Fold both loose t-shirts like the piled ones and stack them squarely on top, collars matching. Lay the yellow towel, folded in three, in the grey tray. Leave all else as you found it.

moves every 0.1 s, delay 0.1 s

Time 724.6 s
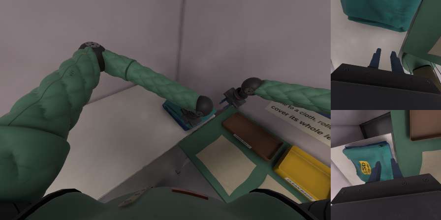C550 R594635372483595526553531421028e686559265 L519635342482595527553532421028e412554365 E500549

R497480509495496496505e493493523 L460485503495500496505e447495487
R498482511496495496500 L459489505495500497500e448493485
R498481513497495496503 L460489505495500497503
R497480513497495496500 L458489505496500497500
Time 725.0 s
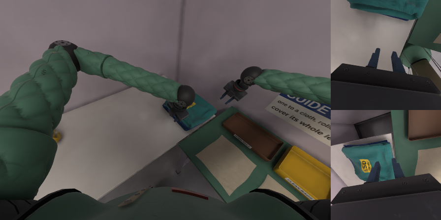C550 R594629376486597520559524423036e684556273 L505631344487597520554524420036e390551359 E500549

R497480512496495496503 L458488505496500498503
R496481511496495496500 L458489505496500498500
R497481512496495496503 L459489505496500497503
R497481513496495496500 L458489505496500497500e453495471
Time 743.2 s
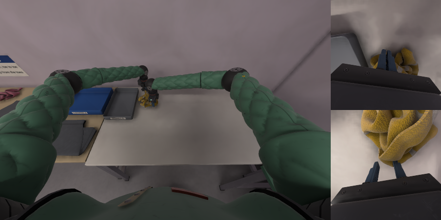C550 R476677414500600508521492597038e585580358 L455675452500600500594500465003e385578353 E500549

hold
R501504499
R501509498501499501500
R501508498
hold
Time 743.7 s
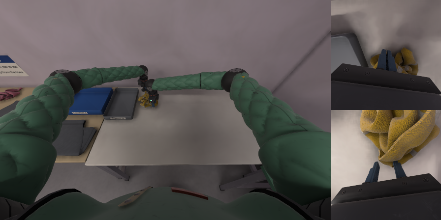C550 R476680413499600509520492598038e585582357 L455675452500600500594500465003e385578353 E500549

hold
hold
R500504499499501499500
R500508499
R501506498e490507500
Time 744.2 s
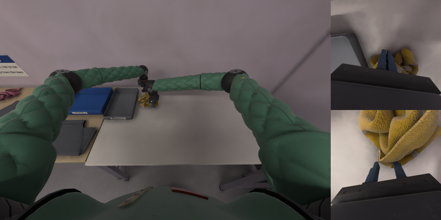C550 R476681414500600508521492597038e583583357 L455675452500600500594500465003e385578353 E500549

hold
hold
hold
hold
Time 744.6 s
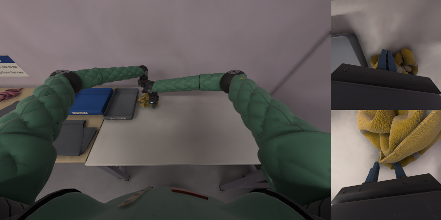C550 R476683413500600508521492597038e583583358 L455675452500600500594500465003e385578353 E500549

hold
R501501500
hold
R502500499
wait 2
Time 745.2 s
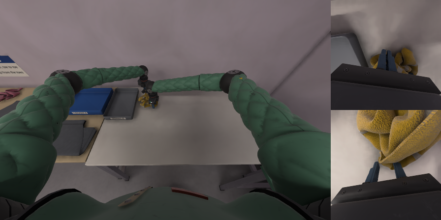C550 R476683413500600508521492597038e583583358 L455675452500600500594500465003e385578353 E500549

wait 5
R502501500500500500490
R502501501500500500490
R502500501500500500490
R502500502
R502500502
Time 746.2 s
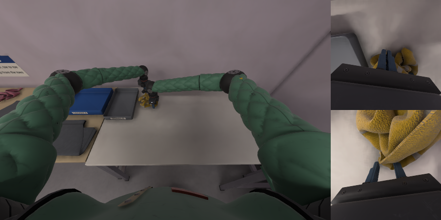C550 R476683414500600508521492597038e583583358 L455675452500600500594500465003e385578353 E500549

R502500502
R502500502499501500490
R502500501499500500490
R502501501500500500490
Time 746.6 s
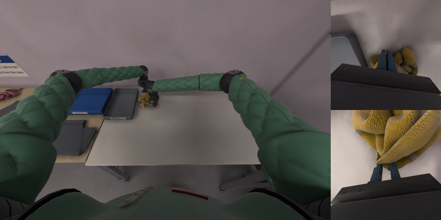C550 R476683415500600508522492597018e583583358 L455675452500600500594500465003e385578353 E500549

R502500501500500500491
R502500501500500499494
R502501502500500499494
hold
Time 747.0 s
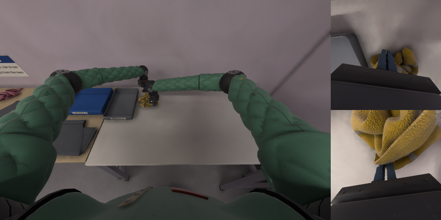C550 R476683416501600508521492597007e582583358 L455675452500600500594500465003e385578353 E500549

R502500501
hold
hold
R502501500
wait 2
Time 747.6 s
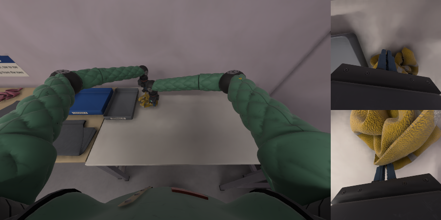C550 R476683416501600507521493597007e582583358 L455675452500600500594500465003e385578353 E500549

R503486496499502500500 L503483496
R504472493498504500500 L506469494
R504463492497505501500 L507460494
R503461490497506501500e503487502 L507461493e503486503
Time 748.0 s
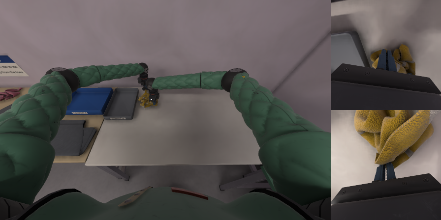C550 R477672413500600504527496596006e586580357 L457664450500600500593500465003e382574352 E500549

R502460490497506500500e502485502 L507460493e504485504
R503462490497506500500e501487502 L508461493e505487504
R504462486497509500500e506487500 L511463491500498500500e504489503
R507458482499513500500e511486499 L515462488500496500500e505488503
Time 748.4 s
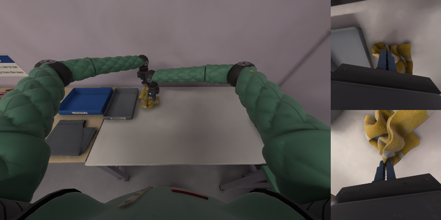C550 R478658410500600501535499594006e590571358 L460650447500600500594500465003e379565352 E500549

R508457478500515500500e513484499 L517460485500495500500e505487502
R509456478500515500500e513483498 L517460485500495500500e506487504
R508456477499515500500e511483498 L517460485500495500500e506487504
R508457478499515500500e511483498 L517461485499496500500e508488503
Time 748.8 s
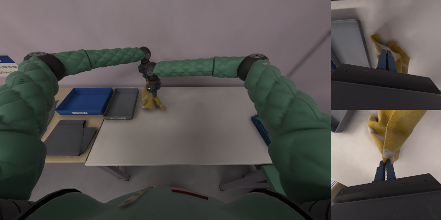C550 R481638400500600500557499582006e598562357 L467632441500600501596500473003e377557352 E500549

R507458478500515500500e510484498 L517462485499496500500e508488505
R507457478500515500500e511483497 L517461485500495500500e510486505
R508457478500515500500 L517460485500495500500
R508457478499515500500 L518460485500495500500
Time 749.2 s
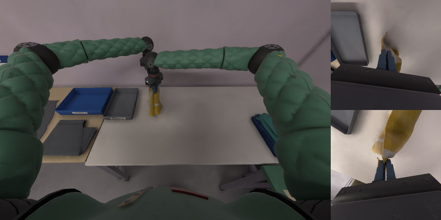C550 R484621391500600501573499568006e604552355 L473616435500600500598500479003e377548352 E500549

R508456478499515500500 L517460485500496500500
R508457478499515500500e508481496 L517461485500496500500e510486504
R507457482500514500500e507480496 L513460487499496500500e512484505
R505456485500513500500e505480497 L512457489499496500500e511483503
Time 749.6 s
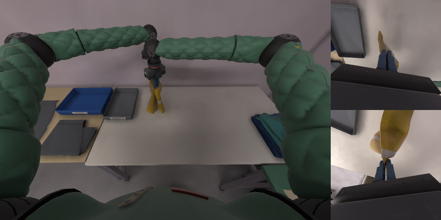C550 R486606384500600501584500554006e608544353 L479603430500600500599500484003e378541352 E500549

R504456486500512500490e503482497 L509458490500497500500e510486503
R504455487500512500500e502481497 L509457491500497500500e510484502
R504457487500512500500e503481496 L509458491500497500500
R504455487500512500500e502481496 L510457490500497500500
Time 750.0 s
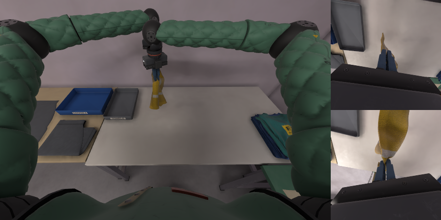C550 R488586378500600501593500537005e610533351 L483583426500600500599500489003e380532351 E500549

R504457486500512500500e501481496 L509458490500497500500
R504455487500512500500e502479495 L510457490500497500500
R504456487499512500500 L509458490500497500500
R504457487499512500500 L510458490500497500500
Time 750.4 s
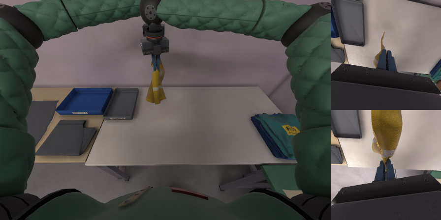C550 R489570374500600500597500523005e611523348 L486569423500600500600500493003e382524351 E500549

R504455487500513500500 L509457490500497500500
R504455486500513500500 L509457490500497500500e515483502
R504457486500512500500 L509458490500497500500e516482502
R503459487500511500500 L509460491500497500500e516484502
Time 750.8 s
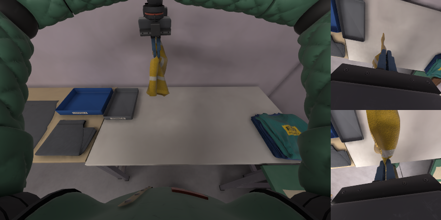C550 R490552369500600500600500505005e612513344 L489551419500600501600500497003e385516349 E500549

R502474492500507500500 L506475493
R501489496 L502490497
hold
R500500500500501500500
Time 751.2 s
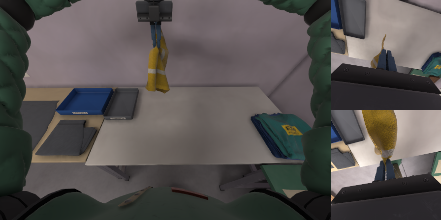C550 R491546367500600500600500500005e612509343 L491545419500600500600500499003e387513350 E500549

hold
R500498498
hold
hold
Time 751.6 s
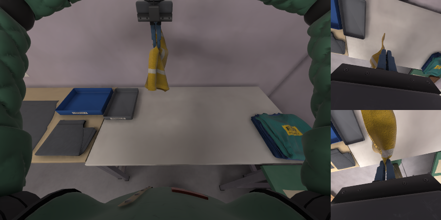C550 R491546367500600500600500499005e612509343 L491545418500600500600500499003e386513349 E500549

R500498497 L500498498
L500499498
R499498498
hold
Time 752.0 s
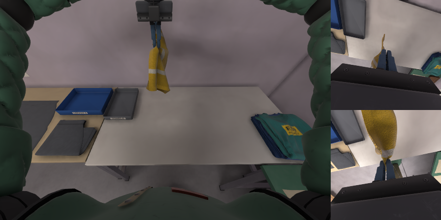C550 R490546367500600500600500499005e612509343 L491545418500600500600500499003e386513349 E500549

R500498498
hold
hold
hold
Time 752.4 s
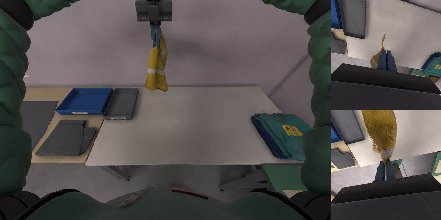C550 R490546367500600500600500499005e612509343 L491545418500600500600500499003e386513349 E500549

hold
hold
hold
hold
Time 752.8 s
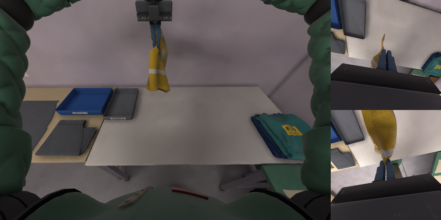C550 R490546367500600500600500499005e612509343 L491545418500600500600500499003e386513349 E500549

hold
hold
hold
hold
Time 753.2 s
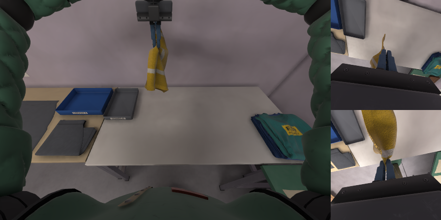C550 R490546367500600500600500499005e612509343 L491545418500600500600500499003e386513349 E500549

hold
hold
hold
hold
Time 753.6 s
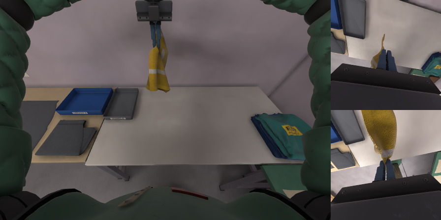C550 R490546367500600500600500499005e612509343 L491545418500600500600500499003e386513349 E500549

hold
hold
hold
hold
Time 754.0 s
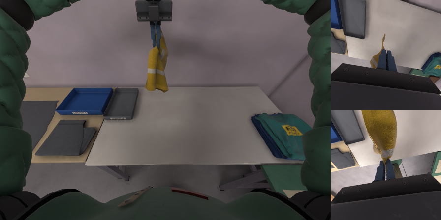C550 R490546367500600500600500499005e612509343 L491545418500600500600500499003e386513349 E500549

hold
hold
hold
hold
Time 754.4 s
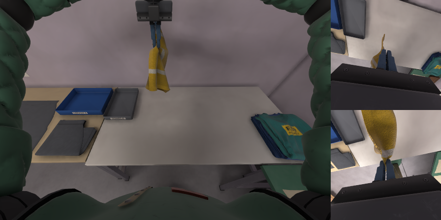C550 R490546367500600500600500499005e612509343 L491545418500600500600500499003e386513349 E500549

hold
hold
hold
hold
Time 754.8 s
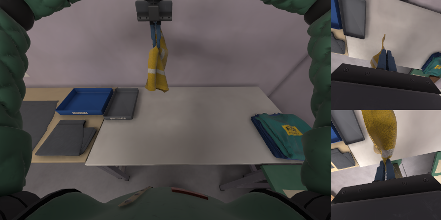C550 R490546367500600500600500499005e612509343 L491545418500600500600500499003e386513349 E500549

hold
hold
hold
hold
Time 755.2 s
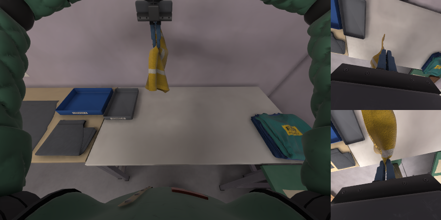C550 R490546367500600500600500499005e612509343 L491545418500600500600500499003e386513349 E500549

hold
hold
hold
hold
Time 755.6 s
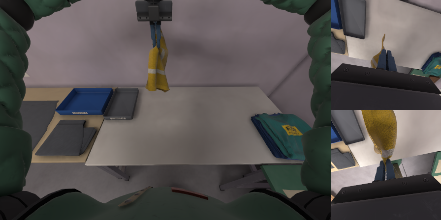C550 R490546367500600500600500499005e612509343 L491545418500600500600500499003e386513349 E500549

hold
hold
R508505497500494501500 L497505496500493500500
R517512495500487501500 L494513494500486500500
R522516495500484500500e520521498 L492517492499483500500
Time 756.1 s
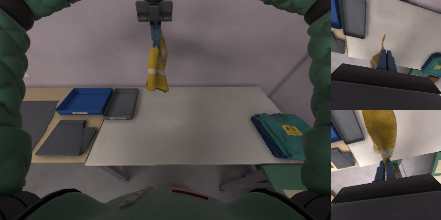C550 R493547366500600500600500505005e616512342 L490547417500600500600500505003e384514349 E500549

R522517496500484500500e519520497 L493517491500483500500
R522517498500483500500e519522497 L492517490500483500500
R521517498500483500500e518522497 L492517489500483500500
R520517499500483500500 L493517489500483500500
